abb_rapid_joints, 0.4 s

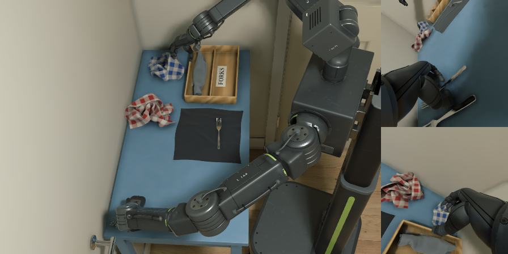R joints 114 34 -124 94 -107 48 -114, 617 -141 982, 0 0 -100, 100 9 0, 54, tips 13 6 105, 18 73 105, 3 73 105, -10 73 102, -23 75 92. L joints 74 61 -107 59 145 -51 -102, 528 419 778, 10 4 -99, -35 94 0, 11, tips 14 -22 91, 14 -56 92, 5 -36 62, -8 -34 55, -18 -33 50. Torso joints 698. Base. Camera -14 917 2154, 31 -52 -79, -90 -42 -8
T_ROB_R: MoveAbsJ [113.8,33.7,-123.9,94.2,-106.8,47.9,-114.4], vmax, fine, tool0;
T_ROB_R: g_MoveTo 54.3;
T_ROB_R: Set_thumb [12.6,6.1,104.7];
T_ROB_R: Set_index [18.0,73.0,105.5];
T_ROB_R: Set_middle [3.2,72.9,105.3];
T_ROB_R: Set_ring [-10.0,73.3,102.1];
T_ROB_R: Set_little [-23.5,74.9,91.5];
T_ROB_L: MoveAbsJ [73.6,60.7,-106.6,58.8,144.7,-51.4,-101.5], vmax, fine, tool0;
T_ROB_L: g_MoveTo 11.4;
T_ROB_L: Set_thumb [14.2,-22.5,90.5];
T_ROB_L: Set_index [14.3,-56.5,91.6];
T_ROB_L: Set_middle [5.4,-36.4,62.3];
T_ROB_L: Set_ring [-8.3,-33.6,55.5];
T_ROB_L: Set_little [-18.0,-32.9,50.1];
Set_torso [698.1];
Set_base [0.0,0.0,0.0];

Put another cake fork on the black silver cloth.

T_ROB_R: MoveAbsJ [113.8,33.7,-123.9,94.2,-106.7,47.9,-114.5], vmax, fine, tool0;
T_ROB_R: g_MoveTo 54.4;
T_ROB_R: Set_thumb [12.7,6.6,104.7];
T_ROB_R: Set_index [18.0,72.5,105.4];
T_ROB_R: Set_middle [3.2,72.5,105.3];
T_ROB_R: Set_ring [-10.5,72.8,102.1];
T_ROB_R: Set_little [-23.0,74.0,91.6];
T_ROB_L: MoveAbsJ [73.5,60.7,-106.7,58.9,144.5,-51.2,-101.5], vmax, fine, tool0;
T_ROB_L: g_MoveTo 4.9;
T_ROB_L: Set_thumb [14.2,-26.5,90.5];
T_ROB_L: Set_index [14.3,-51.2,91.3];
T_ROB_L: Set_middle [5.4,-36.6,61.9];
T_ROB_L: Set_ring [-8.3,-33.6,54.9];
T_ROB_L: Set_little [-17.9,-32.9,49.5];
Set_base [-0.1,0.0,0.0];
